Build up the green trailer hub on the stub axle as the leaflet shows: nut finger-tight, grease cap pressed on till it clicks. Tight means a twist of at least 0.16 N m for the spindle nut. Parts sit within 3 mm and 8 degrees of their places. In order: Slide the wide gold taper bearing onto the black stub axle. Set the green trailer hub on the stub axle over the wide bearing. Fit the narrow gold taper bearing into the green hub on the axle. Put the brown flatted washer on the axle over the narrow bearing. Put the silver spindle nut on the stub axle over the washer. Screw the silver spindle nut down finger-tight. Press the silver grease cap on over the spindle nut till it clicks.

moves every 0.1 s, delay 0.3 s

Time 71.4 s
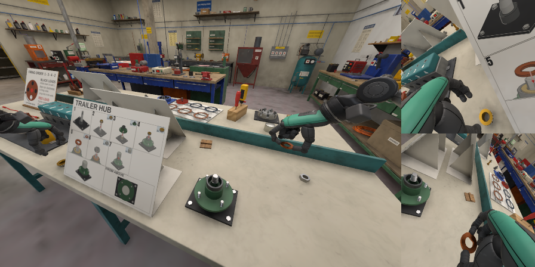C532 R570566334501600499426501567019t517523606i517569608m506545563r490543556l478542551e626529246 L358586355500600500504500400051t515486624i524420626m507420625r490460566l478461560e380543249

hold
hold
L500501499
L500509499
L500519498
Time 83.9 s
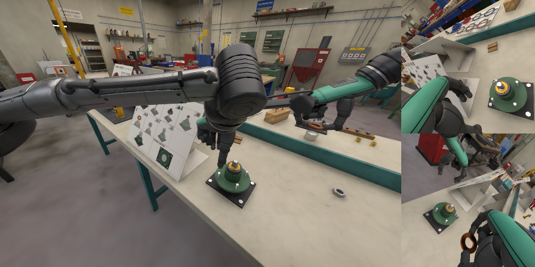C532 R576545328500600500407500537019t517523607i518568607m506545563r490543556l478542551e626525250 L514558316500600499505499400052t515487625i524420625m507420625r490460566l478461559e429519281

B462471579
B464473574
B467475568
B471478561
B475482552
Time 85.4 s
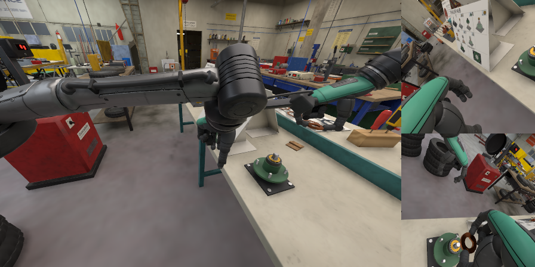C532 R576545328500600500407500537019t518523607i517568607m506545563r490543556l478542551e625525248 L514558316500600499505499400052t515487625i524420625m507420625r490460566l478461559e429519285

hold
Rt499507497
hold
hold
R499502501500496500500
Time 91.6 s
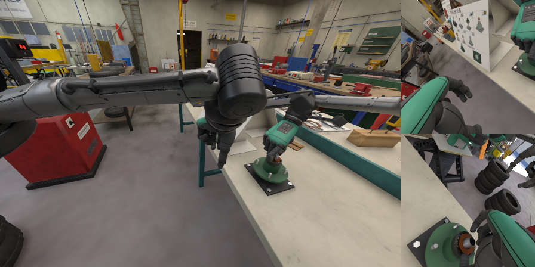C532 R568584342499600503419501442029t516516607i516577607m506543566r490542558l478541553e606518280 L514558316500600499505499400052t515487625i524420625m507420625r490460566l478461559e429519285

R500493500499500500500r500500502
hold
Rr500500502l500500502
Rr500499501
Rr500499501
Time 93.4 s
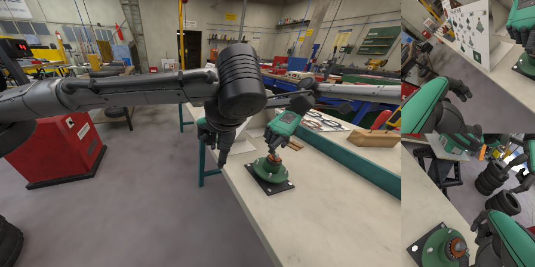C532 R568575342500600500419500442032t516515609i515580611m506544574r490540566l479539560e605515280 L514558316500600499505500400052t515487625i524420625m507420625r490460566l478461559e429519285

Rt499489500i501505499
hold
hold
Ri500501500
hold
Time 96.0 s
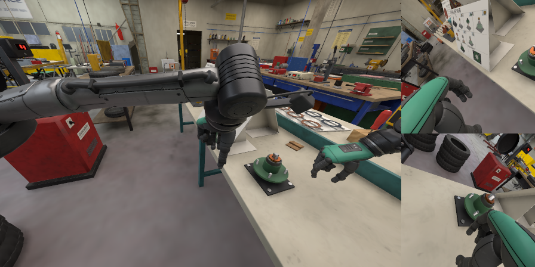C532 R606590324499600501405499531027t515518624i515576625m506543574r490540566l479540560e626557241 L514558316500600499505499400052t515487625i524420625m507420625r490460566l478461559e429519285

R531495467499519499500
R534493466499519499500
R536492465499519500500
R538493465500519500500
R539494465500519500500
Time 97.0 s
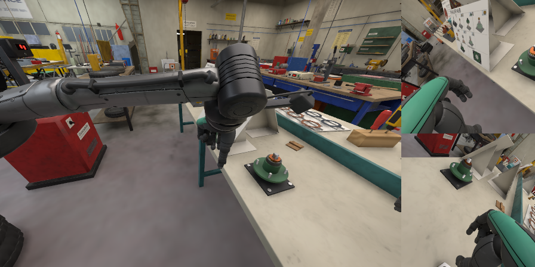C532 R640586290499600501448499586028t515517624i515576625m506544574r490540566l478540560e614578211 L514558316500600499505499400052t515487625i524420625m507420625r490460566l478461559e429519285

R502502499
hold
hold
R499508496
R499517493499499500500
R499523492
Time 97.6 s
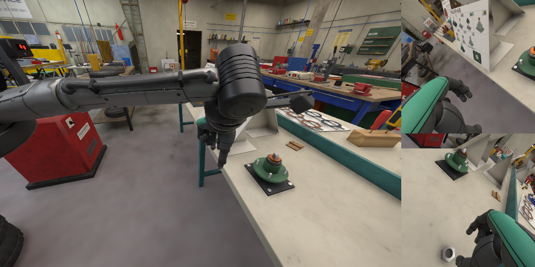C532 R644589287500600501453499588028t515517624i515576625m506544574r490540566l478540560e613577208 L514558316500600499505500400052t515487625i524420625m507420625r490460566l478461559e429519285

R500524494
R500523496
R500519498
R500514500
R499510500
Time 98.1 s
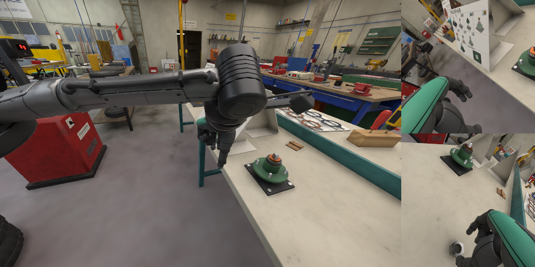C532 R643597285500600500452500588028t515517624i515576625m506544574r490540566l478540560e610580205 L514558316500600500505500400052t515487625i524420625m507420625r490460566l478461559e429519285

R499505500
R500501500
hold
hold
Rt500503500i500497500
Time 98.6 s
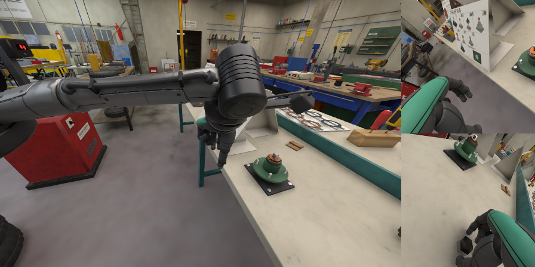C532 R643604284500600500452500588028t515517624i515576625m506544574r490540566l478540560e608582204 L514558316500600499505500400052t515487625i524420625m507420625r490460566l478461559e429519285

Rt500505500i500495500
Rt500505500
Rt500505500i500495500
Rt500504500i500495500
Rt500504500
Rt500504500i500495500
Rt500505500i500495500
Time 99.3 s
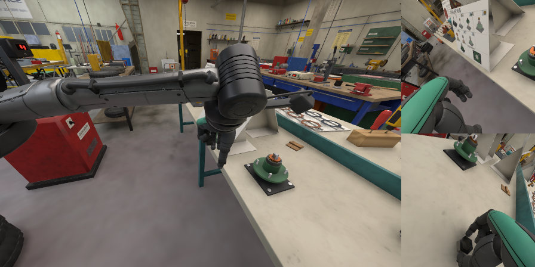C532 R644604284500600500452500588019t515523624i515570625m506544574r490540566l478540560e608582204 L514558316500600500505500400052t515487625i524420625m507420625r490460566l478461559e429519285

Rt500503499i500497499
Rt501508498i501492498m500500498r500500498l501500498
Rt501513496i502487496m500500497r500500497
Rt501514496i502487496m500500497r500500497l501500497
R500498500t501515496i502486496m500500497r500500497
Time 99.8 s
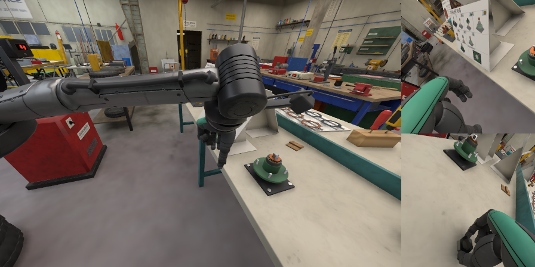C532 R644604284500600500452500588015t515525625i515567626m506544574r490540566l478540560e608582204 L514558316500600500505500400052t515487625i524420625m507420625r490460566l478461559e429519285

R500490500m500500497r500500497l500500498
R498479501m500500497r500500497l500500498
R489471508m500500497r500500497l500500498
R478468516
R468469524m500500497r500501497l500501498
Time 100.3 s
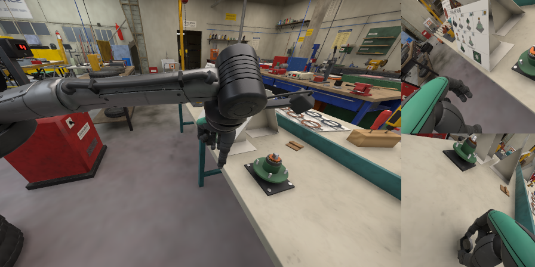C532 R644601284500600500452500588014t515527624i516566625m507544570r490540561l479540556e608582204 L514558316500600499505500400052t515487625i524420625m507420625r490460566l478461559e429519285

R462472529
R459475531m500500497l500501498
R458476532e513489516
R457476532m500501498r499501499l500501498
R457477531500499501500
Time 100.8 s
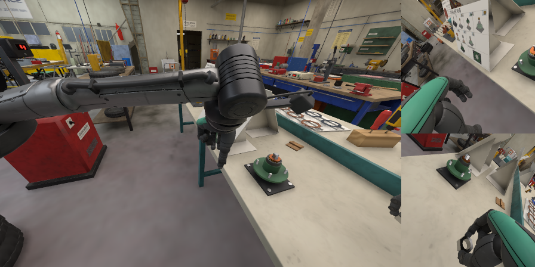C532 R628586296500600499452501588014t515527624i516566625m507544565r490541558l478541553e613579211 L514558316500600500505500400052t515487625i524420625m507420625r490460566l478461559e429519285

R457479532
R457481533i501486496r500502499
R456483534501500500500
R456485534
R456487535e513467531
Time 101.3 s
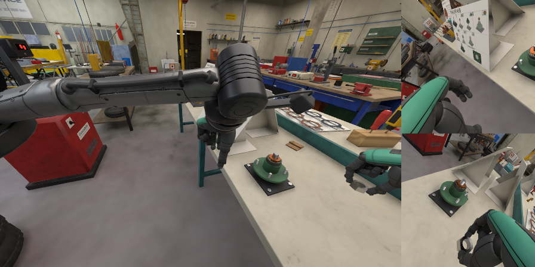C532 R608576311500600499452501587014t515527624i516566625m507545563r490542557l478542551e619573219 L514558316500600500505500400052t515487625i524420625m507420625r490460566l478461559e429519285

R456488535e511461533
R456491536e508457534
R456493535
R461497532
R468502527501499500500
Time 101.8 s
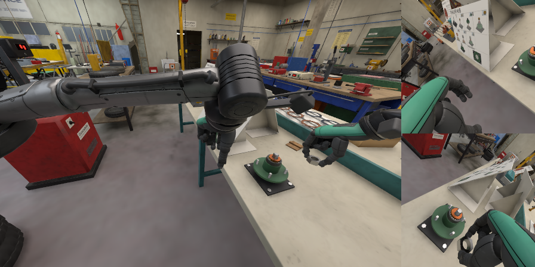C532 R583569330500600499451501587014t515527624i515566625m507545563r490543556l478542551e627553239 L514558316500600500505500400052t515487625i524420625m507420625r490460566l478461559e429519285

R479507519
R488509511
R496507504
R499503501
hold
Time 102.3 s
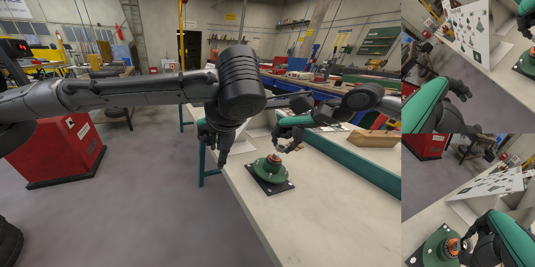C532 R569570341501600499451502587014t515527624i515566625m507545563r490543556l478542551e626538250 L514558316500600499505499400052t515487625i524420625m507420625r490460566l478461559e429519285

R500499500
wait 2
R501504499
R501508499501500501500
R501510499
R501508500
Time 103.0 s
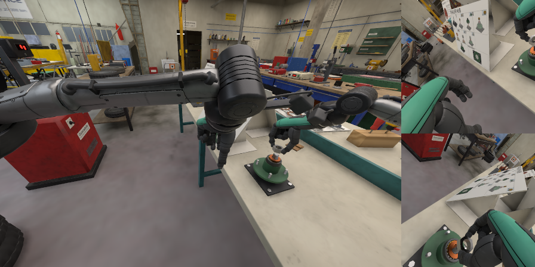C532 R568572342500600499451501587014t515527624i515566625m507545563r490543556l478542551e626537251 L514558316500600499505499400052t515487625i524420625m507420625r490460566l478461559e429519285

R500507500
R500507499
R500508499
R500509500
hold
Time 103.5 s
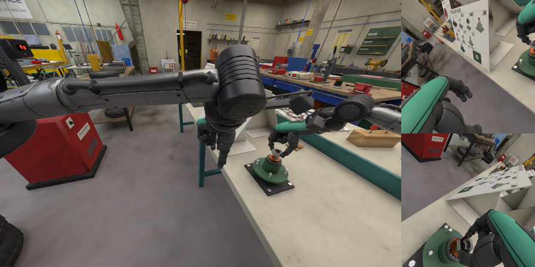C532 R569576342499600500451499587014t515527624i515566625m507545563r490543556l478542551e626539250 L514558316500600499505499400052t515487625i524420625m507420625r490460566l478461559e429519285

R500502500
hold
hold
R501500500t500511498i502490498
R501498500t500504499i501496499
R501498500500500499500t500499500i500501500
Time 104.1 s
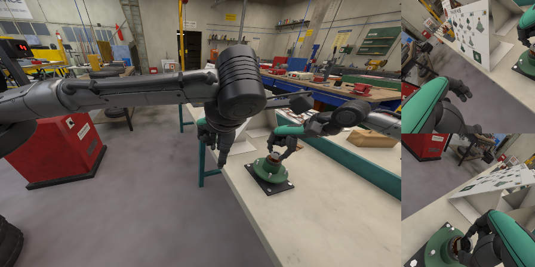C532 R568578342499600501451499587014t515526624i515566625m507545563r490543556l478542551e626540250 L514558316500600500505500400052t515487625i524420625m507420625r490460566l478461559e429519285

R501498500t500498500
Rt500498500i500501500
Rt500498500i500502500
Rt500495500i500506500m500500502r500499501l500499501
Rt500493500i500508500m500499505r500500503
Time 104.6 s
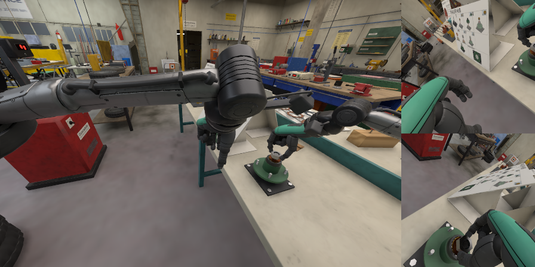C532 R569578342500600500451500587017t516525624i515568625m507545563r490543556l478542551e626540250 L514558316500600499505499400052t515487625i524420625m507420625r490460566l478461559e429519285

Ri500506500m500500506r500499504l501498505
Rm500500506r500497504l501499504
R502500499m500500506r500498506l501498504
R509500496r500500504l501498503
R516500493499500500500m500499503r500501504l501499503
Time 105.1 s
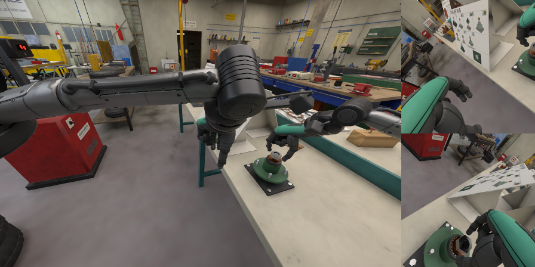C532 R569578342500600500451500587028t515518624i515576625m507544568r490542559l478540554e626540250 L514558316500600500505500400052t515487625i524420625m507420625r490460566l478461559e429519285

R517500491r500500502
R514500490i500498500
R509501489i500495500r500499501l500501501
R504500488i501493500
R498500487
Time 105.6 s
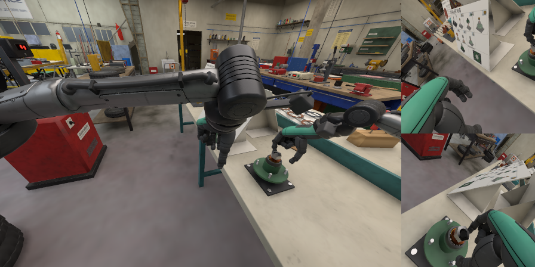C532 R575578339500600500451500587030t515517624i514581626m507543574r490541565l479538558e627545245 L514558316500600499505499400052t515487625i524420625m507420625r490460566l478461559e429519285

R493500486i502492499l500500501
R487500486i503492499
R481500487i503493499
R479500493i502501501
R481501500i501505502
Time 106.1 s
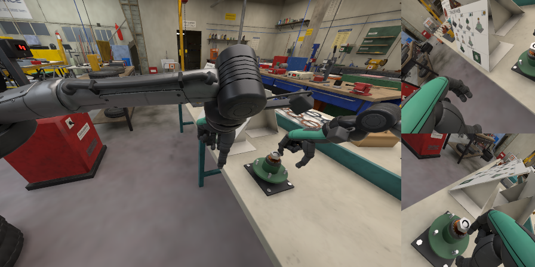C532 R576578334500600500452500588027t515517624i514575625m507543574r490540566l479539559e626550241 L514558316500600499505499400052t515487625i524420625m507420625r490460566l478461559e428519285

R486502506i500508502
R492501509i500509501
R497500511i499506500
R501499511
R506499512i498504500
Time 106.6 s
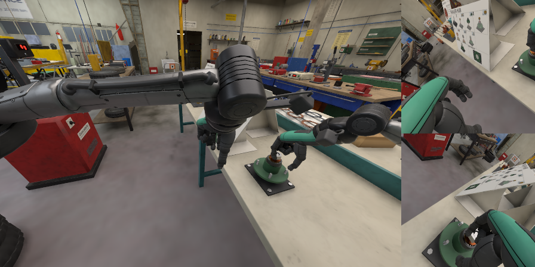C532 R568578333500600499451501587027t515517624i517574626m507543574r490540566l479539560e627547244 L514558316500600499505499400052t515487625i524420625m507420625r490460566l478461559e429519285

R511500512
R515500509i497500500
R517500505
R516500499i498495500
R513500495i500493500
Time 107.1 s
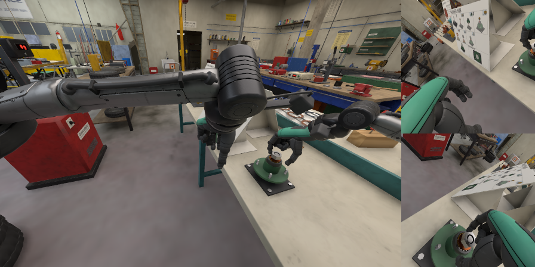C532 R570578338500600499450501587030t515517624i516581626m507543574r490540566l479539560e627543247 L514558316500600500505500400052t515487625i524420625m507420625r490460566l478461559e430519285

R509500491i501492499
R504500489i502491499
R499500487i502491499e501507490
R493499486500500500500i502492500e501504491
R487499486e500503495
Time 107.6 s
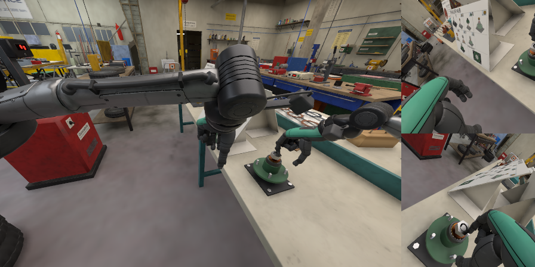C532 R576578337500600500451500587030t515517624i513580625m507543574r490540566l479539560e627547244 L514558316500600499505499400052t515487625i524420625m507420625r490460566l478461559e429519285

R482499489i502498500e500502499
R481500495i501504501
R483502500i501507501
R487501505i500509501
R491501508i500510501
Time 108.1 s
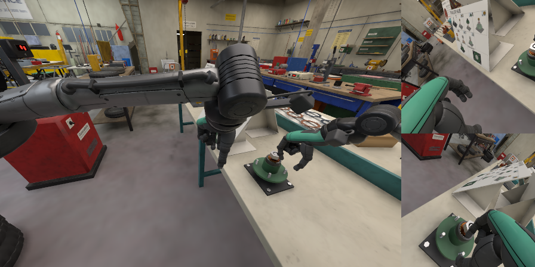C532 R572578332500600500452500587023t515517624i516567624m507543574r490540566l479539560e627550241 L514558316500600500505500400052t515487625i524420625m507420625r490460566l478461559e429519286

R496500512i499510501
R501500513i499509501
R506500514i498507500
R511500512
R515500509i498501500
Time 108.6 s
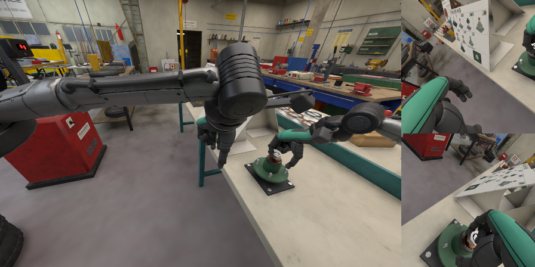C532 R568578335500600499451501587028t515517624i517577626m507543574r490540566l479539560e627544246 L514558316500600500505500400052t515487625i524420625m507420625r490460566l478461559e429519285

R516500505i498497500
R515500500i498495500
R513500495i499492500
R508499491i501493500
R503500489i501494499
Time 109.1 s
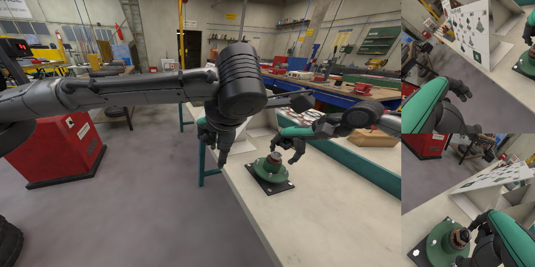C532 R573578339500600500451500587032t515517624i514584626m507543574r490540566l479539560e627544246 L514558316500600499505499400052t515487625i524420625m507420625r490460566l478461559e429519285

R498500488i502493499
R493500486i502493499
R487499487i502494500
R481499488i502497500
R480500494
